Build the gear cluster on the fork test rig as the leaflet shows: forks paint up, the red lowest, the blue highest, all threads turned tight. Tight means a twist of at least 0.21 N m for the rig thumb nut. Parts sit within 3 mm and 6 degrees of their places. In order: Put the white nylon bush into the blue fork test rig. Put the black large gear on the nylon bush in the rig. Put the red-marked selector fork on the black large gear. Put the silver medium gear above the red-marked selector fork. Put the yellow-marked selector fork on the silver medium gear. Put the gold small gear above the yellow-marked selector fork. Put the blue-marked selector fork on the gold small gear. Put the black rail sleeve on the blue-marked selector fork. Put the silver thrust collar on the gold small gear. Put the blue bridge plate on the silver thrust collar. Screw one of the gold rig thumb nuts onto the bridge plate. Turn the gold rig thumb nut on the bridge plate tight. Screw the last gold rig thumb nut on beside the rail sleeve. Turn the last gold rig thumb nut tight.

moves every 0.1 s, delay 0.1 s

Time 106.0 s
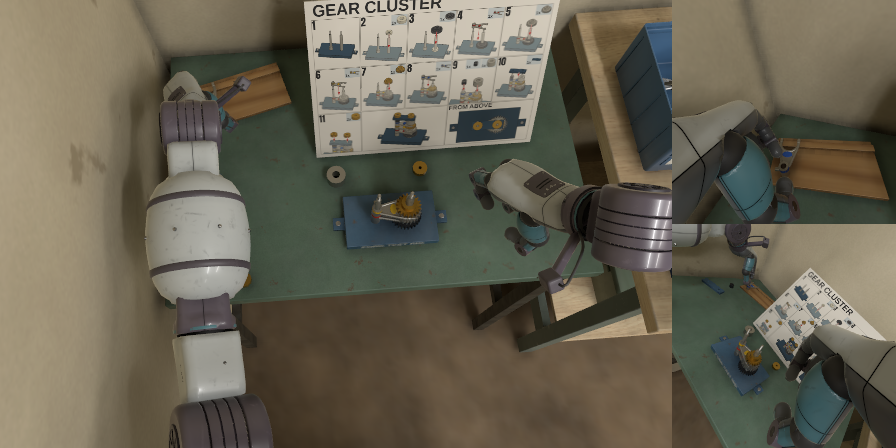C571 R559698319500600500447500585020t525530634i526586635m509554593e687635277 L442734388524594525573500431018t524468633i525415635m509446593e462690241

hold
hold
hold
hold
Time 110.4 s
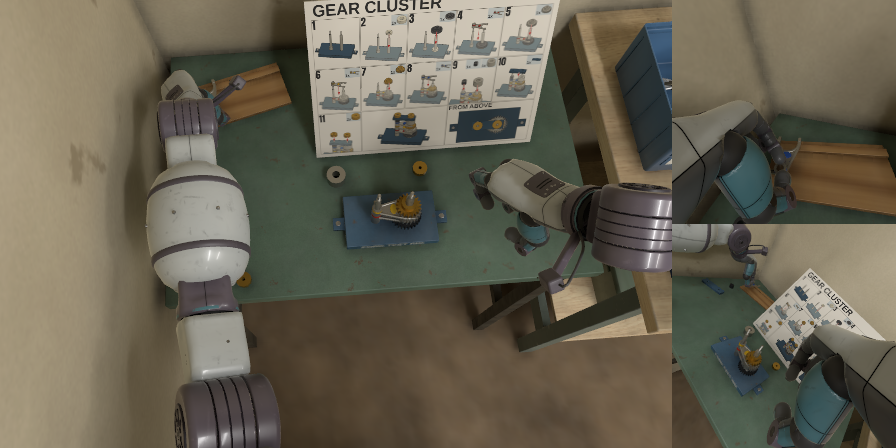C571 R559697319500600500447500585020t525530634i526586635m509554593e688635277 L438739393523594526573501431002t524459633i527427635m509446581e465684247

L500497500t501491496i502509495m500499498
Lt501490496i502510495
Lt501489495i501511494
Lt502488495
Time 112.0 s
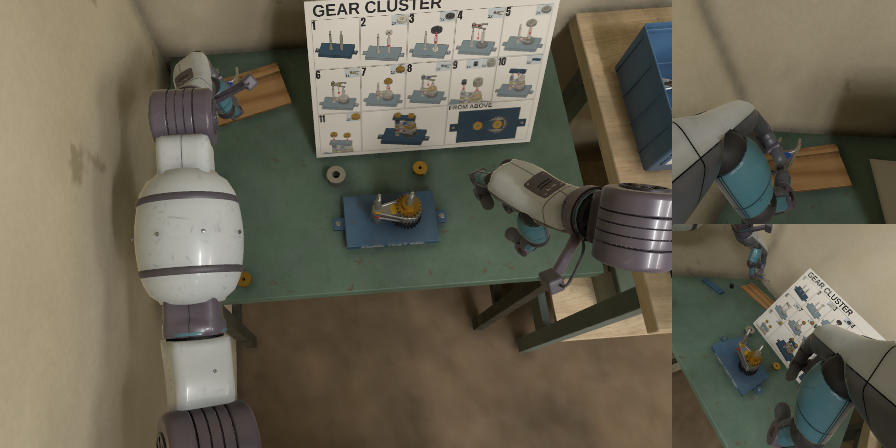C571 R559697319500600500447500585020t525530634i526586635m509554593e688635277 L452718386528594521552503415003t524459633i527428636m509444578e459689239

L539471478500527498500
L539479475500529498500
L538486474501530498500
L537493473501530498500
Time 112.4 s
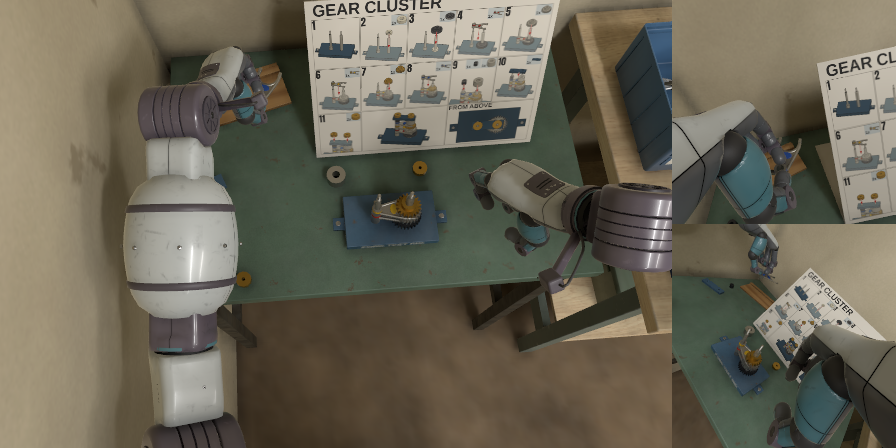C571 R559698319500600500447500585020t525530634i526586635m509554593e688635277 L468708376535593510516504401003t524459633i527428636m509444578e454690235

L536496473500530497500
L535498474499531497500
L535499474500531498500
L536499473500530498500
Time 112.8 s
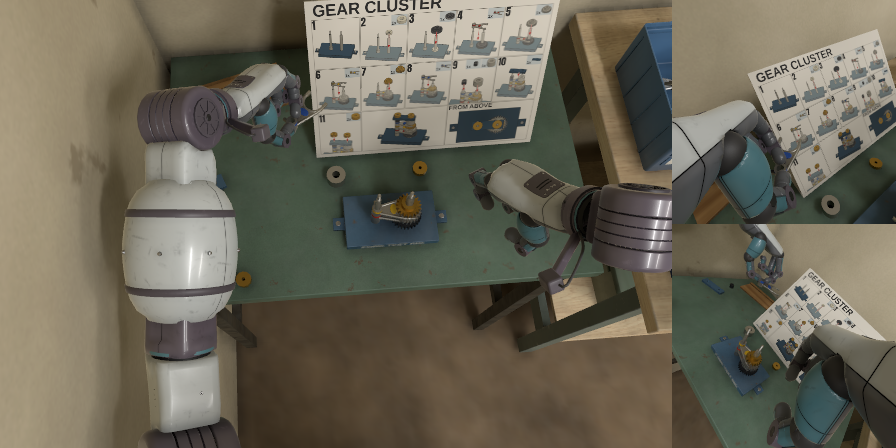C571 R559698319500600500447500585020t525530634i526586635m509554593e688635277 L483707364537593495474505404003t524459633i527428636m509444578e453691233

L537500473499530498500
L539499473499530497500
L541499472499530497500
L543501470499527498500
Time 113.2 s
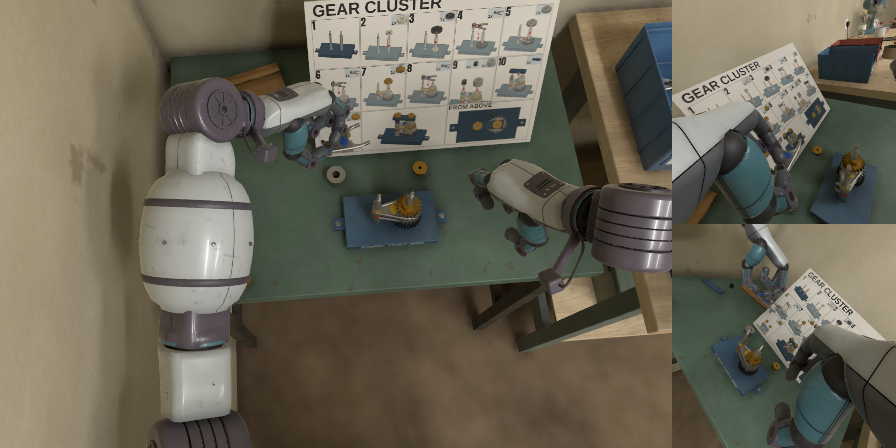C571 R559698319500600500447500585020t525530634i526586635m509554593e687635277 L498707352533592480437506423003t524459633i527428636m509444578e456690236

L543502470499524498500
L536502475499518498500
L525501483498511499500
L513500492499505499500
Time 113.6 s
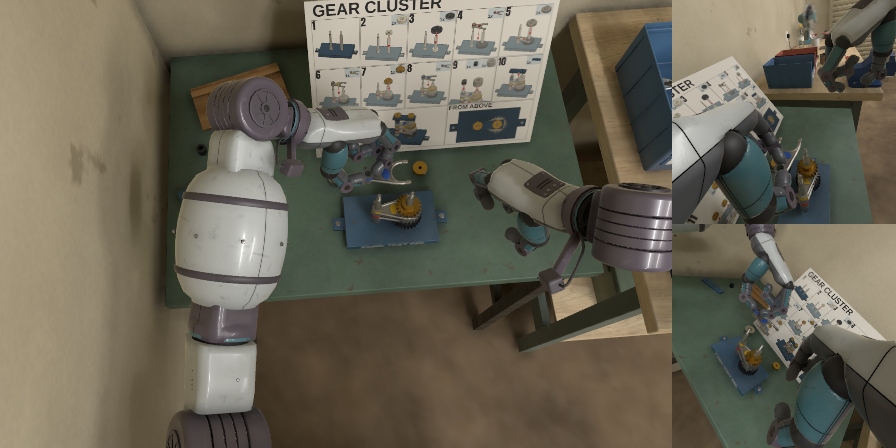C571 R559698319500600500447500585020t525530634i526586635m508554593e687635277 L514707340527592471417507445003t524459633i527428636m509444578e461692238

L505500497499502499500
hold
L500500500
hold
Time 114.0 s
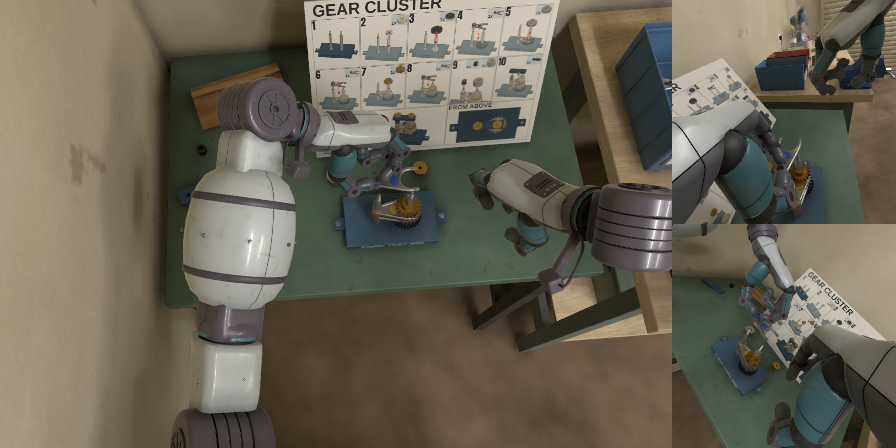C571 R559698319500600500447500585020t525530634i526586635m509554593e687635277 L516707339527591469416507447003t524459633i527428636m509444578e462692238

L502502498
L503503495500501499500
L503506493501501499500
L503506493
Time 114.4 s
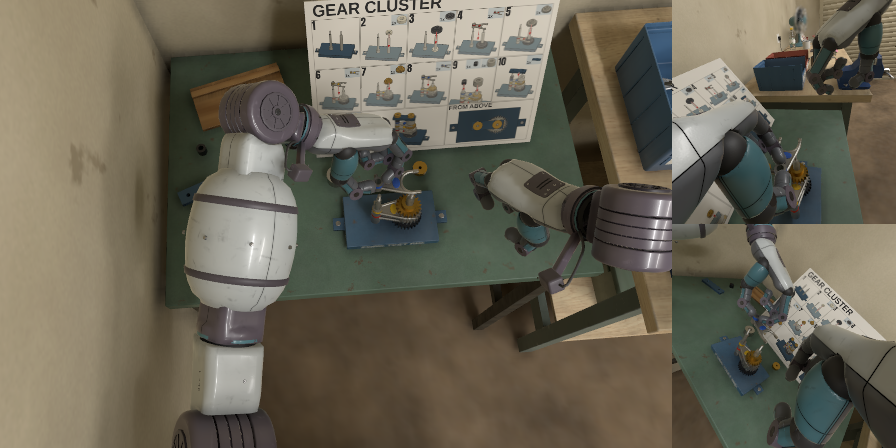C571 R559698319500600500447500585020t525530634i526586635m509554593e688635277 L516708337528591469415508448003t524459633i527428636m509444578e463693238

L502507495500500499500
L501506498
L500506500
L501506500
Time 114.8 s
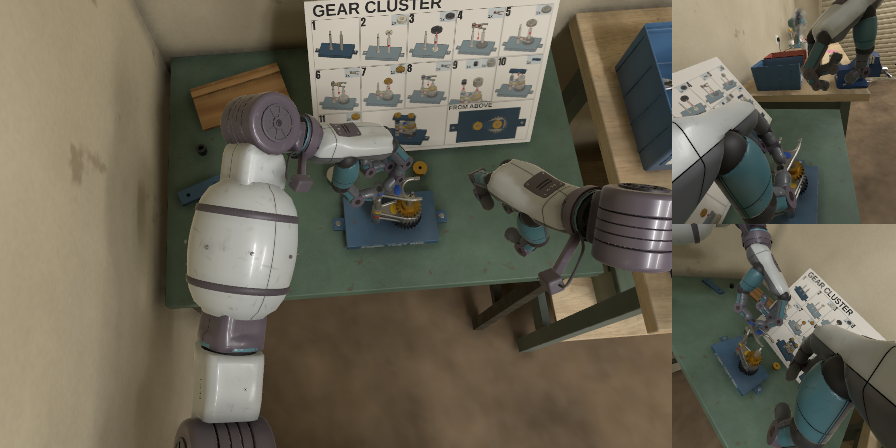C571 R559698319500600500447500585020t525530634i526586635m508554593e687635277 L517711336528591469415509448003t524459633i527428636m509444578e462696235

L501506500
L500507500
L500508500
L500508500
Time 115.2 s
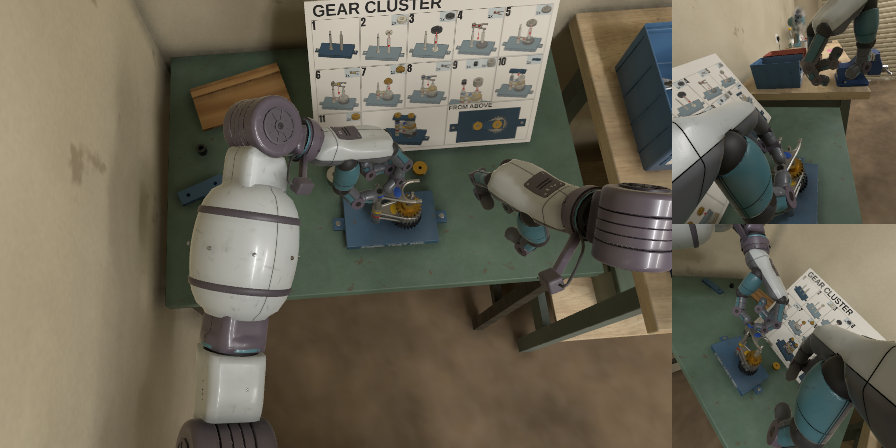C571 R559698319500600500447500585020t525530634i526586635m509554593e688635277 L517714336528591469415509448003t524459633i527428636m509444578e463696235

L500507500
L500505500
L500503500
L500501500501500500500
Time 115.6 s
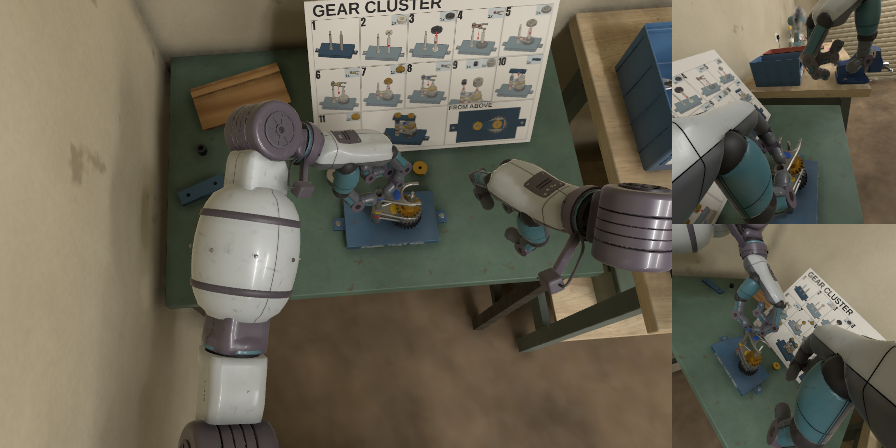C571 R559698319500600500447500585020t525530634i526586635m509554593e687635277 L517717336528591469415509448003t524459633i527428636m509444578e463697234

hold
hold
L500501500
L500502500
